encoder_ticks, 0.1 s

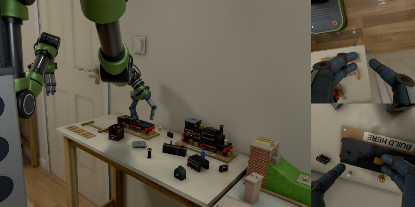R joints -41 43 44 -44 -105 -72, 581 99 83, 3 -12 -99, -30 94 -12, 66, tips 0 -42 145, 12 41 147, -12 41 147. L joints 38 -12 142 -24 -97 -152, 294 440 192, 0 -1 -100, 24 97 0, 20, tips 0 19 146, 12 -18 147, -12 -18 147. Torso joints 634. Base. Camera -269 -682 452, 74 62 -25, 65 -76 4
1579,2541,2551,1547,850,1230,66,0,-42,145,12,41,147,-12,41,147,2477,1917,3668,1780,944,323,20,0,19,146,12,-18,147,-12,-18,147,634,0,0,2048

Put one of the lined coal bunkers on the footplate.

1585,2569,2487,1564,833,1304,67,0,-42,145,12,41,147,-12,41,147,2478,1917,3669,1780,943,322,21,0,19,146,12,-18,147,-12,-18,147,634,0,0,2048
